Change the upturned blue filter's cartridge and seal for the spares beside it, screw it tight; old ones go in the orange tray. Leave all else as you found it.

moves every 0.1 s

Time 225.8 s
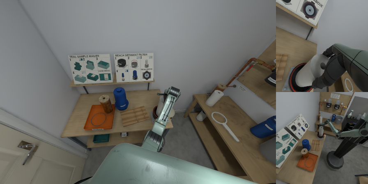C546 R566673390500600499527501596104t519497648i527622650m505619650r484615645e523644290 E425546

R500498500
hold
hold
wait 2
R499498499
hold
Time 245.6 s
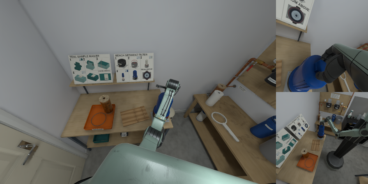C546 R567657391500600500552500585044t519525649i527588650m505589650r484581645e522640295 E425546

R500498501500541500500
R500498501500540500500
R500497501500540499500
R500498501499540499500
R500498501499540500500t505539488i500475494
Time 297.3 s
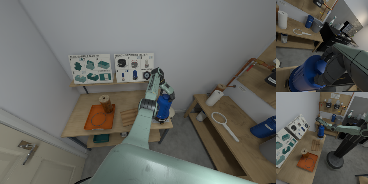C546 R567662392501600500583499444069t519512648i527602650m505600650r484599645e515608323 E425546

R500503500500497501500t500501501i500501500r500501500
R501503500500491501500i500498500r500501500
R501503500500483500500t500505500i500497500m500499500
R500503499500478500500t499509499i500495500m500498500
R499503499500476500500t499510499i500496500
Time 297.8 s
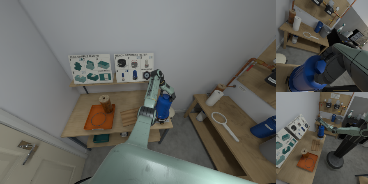C546 R567662392500600500595500469062t521518648i527599650m505598649r484600645e514619317 E425546

R499503499500476500500t499508499i500494500m500498500
R499503500500476500500t499508500i500493500m500496500r500496500
R500503500500476500500t498509500i500493500m500495500r500492500
R501502500500476500500t498510499i500493500m500495500r500491500
R502503498500478500500t498512498i500493499m500495499r500493500
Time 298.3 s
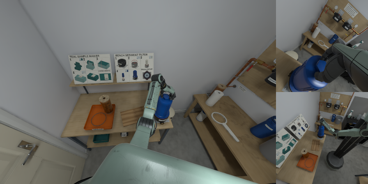C546 R567662392500600500599500513049t523524649i527591650m505593650r484591646e513632307 E425546

R502503498500480500500t498513497i500493499m500494499r500495500
R502502498499486500500t497515497r500496500
Rt497516497i500494499m501494499
R503502499500503500500t497517497i500493499m501494499
R503503499500512500500t497518496
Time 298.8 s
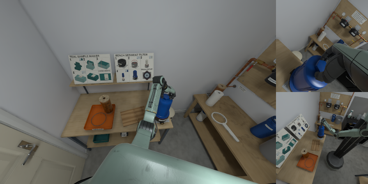C546 R566662392500600501597500524047t522524648i527588649m505592649r484587645e514636303 E425546

R502503499500515500500t498519496m500493499
R503503498499513500500t500521496i499492499m500492499r500499500
R503503498499517500500t501522496i499491499
R502503498499525500500t501523495m500492499
R502503498499529500500t501525494
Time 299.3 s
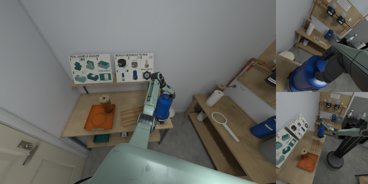C546 R567662392500600500599500487046t522525649i527588650m505591650r484586645e513628310 E425546

R502503498499527500500t501525494i499490498m500491498
R501503497500523500500t502526494i499489498
R501503497500520500500t502528493i499487498m500489498r500498500
R501503497499517501500
R500503498499515501500t501530492i499486497r500499500
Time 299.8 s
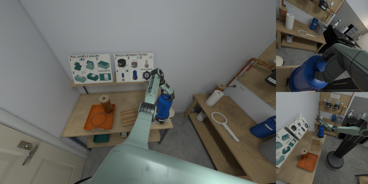C546 R567662392500600500587500450045t523525649i527588650m505591650r484584645e514613320 E425546

R500503498499511500500
Rt501532491i499485497m501489497
R500503497500501501500
Rt502533490i499484496m501488497
Rt502534490
hold
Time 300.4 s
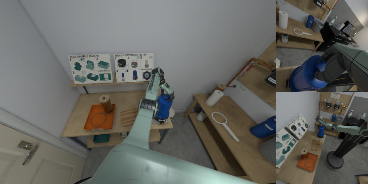C546 R567662392500600500583500445045t523525649i527588650m505591650r484584645e515607322 E425546

Rt500516497i500492499m500494499
Rt500499500i500500501m500499500
Ri500501500m500501500r500501500
R499503498
Rt499501500i499502500m500502500r500502500
Rt499500500i499502500m500502500r500502500
Rt499495500i499507500m500506500r500506500
Rt497489500i499511500m500511500r500512500
Rt495487500i500514500m500513500r500512500
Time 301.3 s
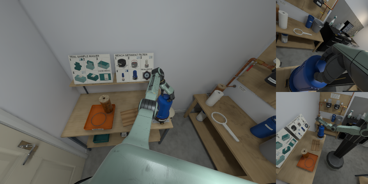C546 R567662392500600500583500445056t523519649i527593650m505597649r484592646e515608322 E425546

Rt495488499i500512500m500511500
Rt496493499i500509500
Rt499500500
Rt501504501
Ri500502500m501501501
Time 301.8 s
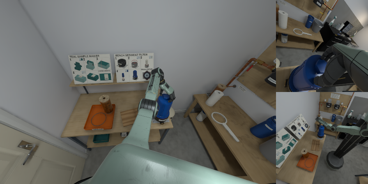C546 R567662392500600500583500445075t519510648i527604650m505605649r484599646e515608322 E425546

Rt501503500
Ri501500500m500500501
Rt500498500m500499501r500505500
R501502500500499501500t500496500m500500501
R500502500500497500500t500499500i500499500r500499500
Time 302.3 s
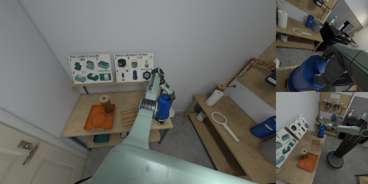C546 R567662391500600499583500445074t519510649i528604650m505603649r484603646e515608322 E425546

R500502501501491500500t500503500i499495500m500497500
R500502501501483501500t501509500i499494500m500498500r500497500
R500502501500476501500t501525498i499486500m500492500
R500502500500472500500t502539493i500479498m500488499
R500502499500470500500t501529494i500484498
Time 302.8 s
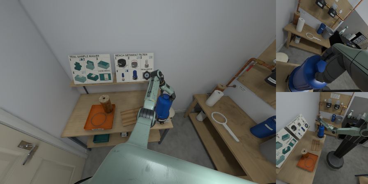C546 R566662392500600500597500476049t521525648i527591650m505595649r484600646e513623314 E425546

R501502498500467500500t500520496i500488498m500491499r500490500
R502502499501464500500t498518496r500487500
R503502499500462500500t499530491i500480496m501489498
R503502500500463500500t500536488i501478495m501489497
R502502500500470500500t499539487i501477495m501488497r500498500
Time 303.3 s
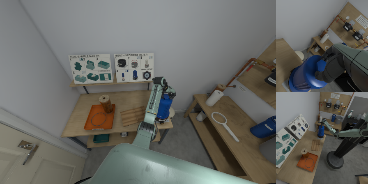C546 R566662392500600500591500542045t523526648i526589649m505591649r484587646e515638301 E425546

R503502500501479500500r500498500
R503502501501488500500i500477495
R503502501500497500500
R503502501500507500500
R503502501500515500500
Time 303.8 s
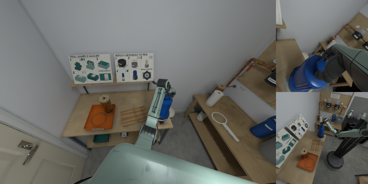C546 R566662392499600500583500555045t522526649i528589650m506592649r484586646e516640298 E425546

R503503501500522499500
R503503500500526499500
R503503500499527500500
R503503500499528500500
R503503499500530499500
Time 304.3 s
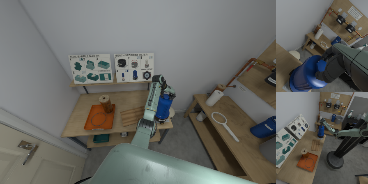C546 R567662392499600500599501511045t520526648i528589650m506592649r484586646e513633306 E425546

R502503499499531500500
R502503499499529500500
R502503498499525500500t503539486m499487497
R501503498499521500500
R501503498499519500500
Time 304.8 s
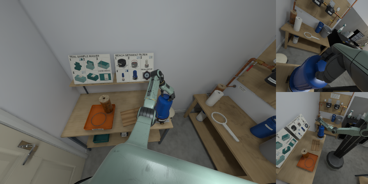C546 R567662392500600500593500462045t521526648i527589650m505592649r484586646e514618317 E425546

R501503498500517500500
R501503498500514500500
R500502498499508501500
R500502498499503501500
hold
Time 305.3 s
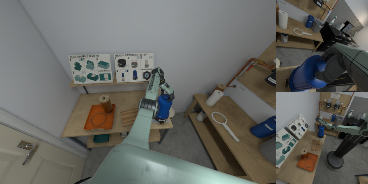C546 R567662392500600500583500444045t521526648i527589650m505592649r484586646e515607322 E425546

hold
Rt501520495i500488498m500493499
Rt499500500i500499500m500499500
Rt500499500i500501500m500501500r500501500
hold
Rt500501500i500501500m500501500r500502500
Rt499500500i500502500m500501500r500502500
Rt499496500i500506500m500505500r500506500
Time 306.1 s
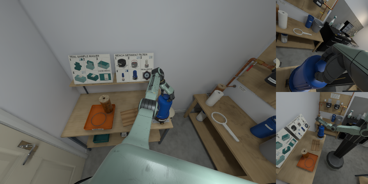C546 R567662392500600500583500444050t522523648i528591650m505594650r484587646e515607322 E425546

Rt498489500i500511500m500510500r500511500
Rt498486500i499513500m500513500r500511500
Rt498487500i499512500m500512500
Rt498492500i499508500
Rt499499500m500506500
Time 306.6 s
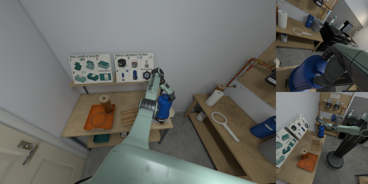C546 R567662392500600500583500444079t519508648i527605650m505607649r484600646e515607322 E425546

Rt500504500i500502500m499503500
Rt501505500i501495500m499503501
Ri501493500m499502501
Ri500493500m500501501
Ri500501500m500498501
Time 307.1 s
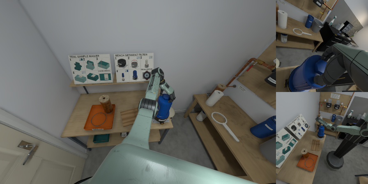C546 R567662392500600500583499444073t520512648i527602650m505607649r484600646e515607323 E425546

Rm500495500
hold
R500502500m500495500
Rt500501500m500495500
Rt500511500i500494500m500497500
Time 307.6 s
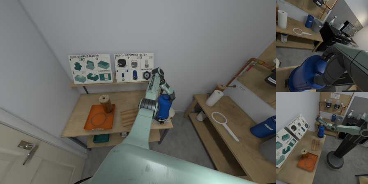C546 R567662392500600500583500444073t520511648i527604650m505603649r484600646e515607323 E425546

Rt501527497i500485500m500493500
Rt503541492i500477498m500489499
Rt503532494i500481498m500488499
Rt502522495m500491499r500492500
Rt501513498i499491499m500494500r500490500
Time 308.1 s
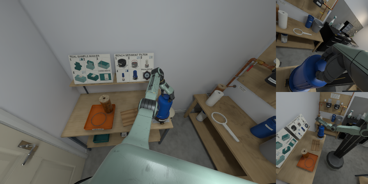C546 R567662392500600500583500444046t520527648i528592650m505594649r484596646e515607322 E425546

Rt500507499i499495500m500497500
Rt500504499i500497500m500499500
R501502499500499500500t500501500i500500501m501500500
R501502499500497500500t500501500i500501500
R501502500500492500500t500500501i500502500m500501500
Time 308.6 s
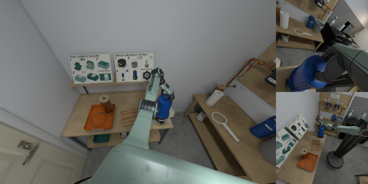C546 R567662392500600500585500447049t520524648i527591650m506594650r484590646e515609322 E425546

R501502500500484500500i500502500
R500502499500477501500t500499500
R499502498500473500500
R499502499500471500500
R500502500500467500500t499500500i501500500
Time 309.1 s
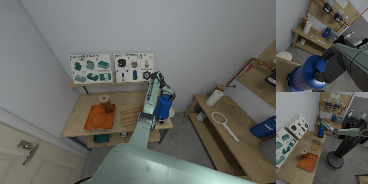C546 R567662392500600500600500492053t521522649i527594650m505595650r484590646e513627312 E425546

R501502501500463500500t499503500i501498500m500499500
R501502500500462500500t499515497i500492499m500496499
R501502498500463500500t499530493i500484498m500492499
R501501497500469500500t500541487i500478496m501489498
R503501498500477500500i500483496
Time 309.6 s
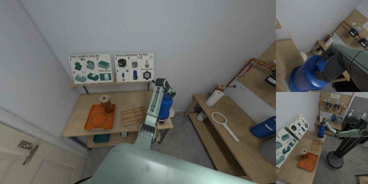C546 R566662392500600500585500553045t524527648i528588650m505593649r484590646e515639299 E425546

R504501499500488500500t500539487i499479495m501485497r500497500
Rr500496500
R505501500500506500500t499539487
R504501499500514500500t499540486
R504502499500521500500
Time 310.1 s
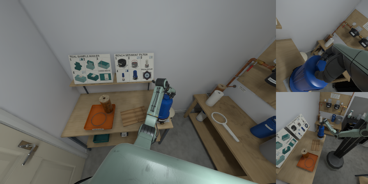C546 R566662392500600500588500547044t523526648i528587649m505592650r484586646e515640299 E425546

R504502499500526500500
R504502498500528500500
R504502498499528500500
R504502497499530500500
R503502497499531500500
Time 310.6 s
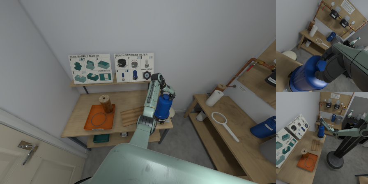C546 R567662392500600500600500495044t522526648i528587649m505592650r484586646e513630308 E425546

R502502497499529500500
R502502496500525500500t502540486
R502502496500522500500
R501502496499520500500
R500502495499518501500
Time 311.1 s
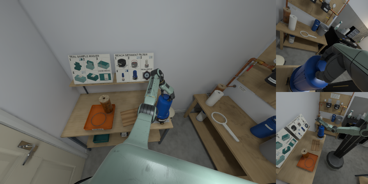C546 R567662392501600500589500454044t520527648i529587649m506592650r484586646e514615319 E425546

R500502495499515501500t506540486
R500502495499510500500
hold
hold
R499500495500500501500t507532490i498485496m500488497
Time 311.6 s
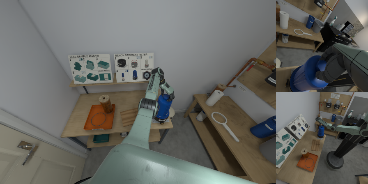C546 R567662392500600500584500446043t520527648i529586649m506592650r484586646e515607322 E425546

R499499495500499501500t502513498i499494499m500495499
R499499495500499500500t498499500i500501500m500501500
R498498495500498500500r500501500
R498499496499496500500t497500499i500501500m500502500r500502500
R499499497499494500500t497500499i500501500
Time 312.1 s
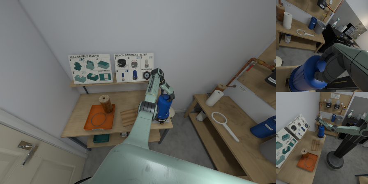C546 R567662392500600500587500451049t523523649i529588650m506594650r484587646e515611320 E425546

R499499498500492500500t496499499i500502500m500503500r500503500
R499499498500491500500t496495500i499507500m500506500r500508500
R500499498500490500500t495490500i499510500m500509500r500510500
R500499499500488500500t496489500i499509500r500509500
R500499500501486500500t499493500i499504500
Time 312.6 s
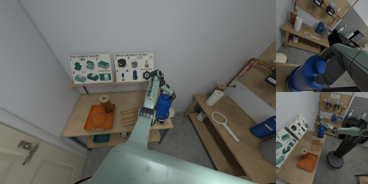C546 R567662392500600500595500469070t518512648i528599650m506603650r484598646e513620316 E425546

R500499500500484500500t501499500m499500500
R500500500500478500500m500498500
R500500500500471500500m500497500
R500500499501466500500m500497500
R500500499501463500500
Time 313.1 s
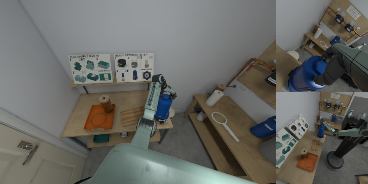C546 R567662392500600500598500521068t519512648i527599650m505600650r484599646e513633306 E425546

R500500499500461500500
R500500500500461500500
R500501500501463500500
R500501500501469501500
R500501500501478501500
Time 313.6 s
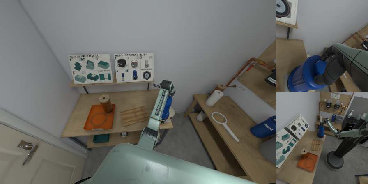C546 R567662391501600500564500577068t519512648i527599650m505600650r484599646e518642295 E425546

R501500500501487501500
R500501500500494501500
R500501500500497501500
hold
hold
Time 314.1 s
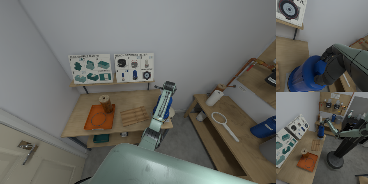C546 R567662392500600500555500583068t519512648i527599650m505600650r484599646e520642294 E425546

Rt501502500i500498500m500499500r500499500
Rt501505500i500495500m500495500r500495500
Rt500509500i500492500m500492500r500492500
Rt500511500i500490500m500489500r500490500
Rt500511500i500489500m500489500r500489500
Rt500498500i500490500m500489500r500493500
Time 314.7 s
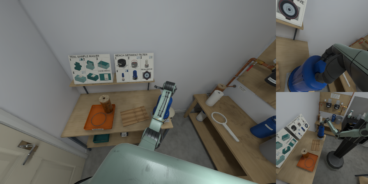C546 R567662391500600500556500583048t519521649i527588650m505589650r484588646e520642294 E425546

Rt501511498i500496499m500499499r500498500
Rt502527494i499489497m500495498
Rt504543488i499482495m501493497
R500500500500505500500t504540488m501491497
R501500501500510500500t504541487i500477494m501486496r500498500
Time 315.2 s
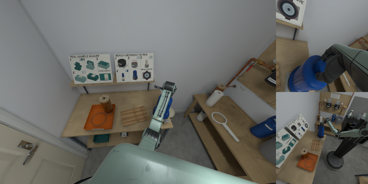C546 R567662392500600500558500581045t518524648i527587650m506590650r484586646e520642294 E425546

R501500501500515500500i499476494m500485496r500496500
R501500501500519500500t507540487
R502501500499521499500t511541487i498478494
R502501499499520499500
R502501499500518500500t515541487m499484496
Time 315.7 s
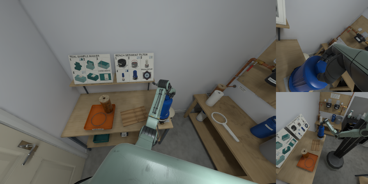C546 R567662392500600500580500559045t512524648i528585650m506590650r484582646e516641297 E425546

R502501499500516500500
R501501498499515500500t517542487
R501501499499514500500
R501501500499513500500t520541487i497478494
R501500500500511500500
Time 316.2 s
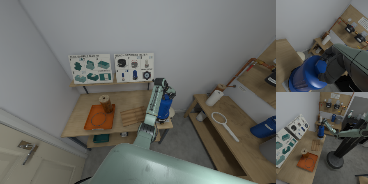C546 R567662392500600500592500539042t508525647i529585650m504587650r484582646e514638301 E425546

R501500499500508500500t524541486
R501500500
Rt526541486i497478493m501488496
hold
Rt519534491i497481495m500491497
R501500501499498500500t509513499i498493499m500496499
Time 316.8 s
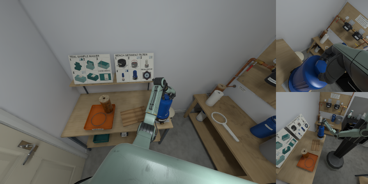C546 R567662392500600501594499535041t508525647i530585650m504587649r484582646e514638301 E425546

R501500501499493500500t500499500i499500500m500501500
R501501501500490501500i500501500r500501500
R500501500500488501500t499500499i500501500r500502500
R500501500500488500500i500501500m500501500
R499501501500489500500t499499499i500503500m500503500r500503500
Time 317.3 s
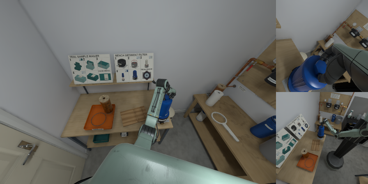C546 R567662392500600500585500553046t509522647i530587650m504588650r484584646e515640298 E425546

R499501501500490500500t502495500i499507500m500508500r500508500
R500500500500492500500t507492501i498512500m501512500r500512500
R500493500t509491502i498516500m501515500r500513500
R500484500500499501500t507500501i498508500m501503500r500504500
R500474500500498500500t504500501i499502500m501500500r500503500
